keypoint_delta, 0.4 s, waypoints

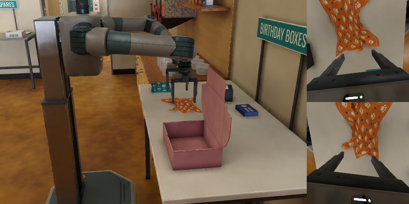R 163 608 1591, 0 100 0, 100 0 5, 110. L 142 608 1808, 1 100 0, -100 1 -5, 110. Base. Camera 1474, -1 36 93, 100 1 0

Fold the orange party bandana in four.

R461484539500500501500500501 L455484490498500500498502500 B500500500
